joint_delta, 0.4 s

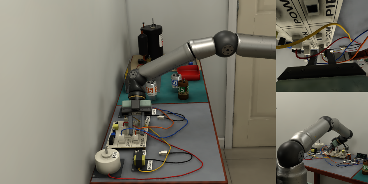R joints -9 72 -14 44 64 74 70, 752 214 50, 0 73 -68, -100 0 0, 30. Torso joints 476. Camera 590 1291 700, 12 -91 -41, -99 -9 -8

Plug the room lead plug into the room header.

R428379457639406449351500
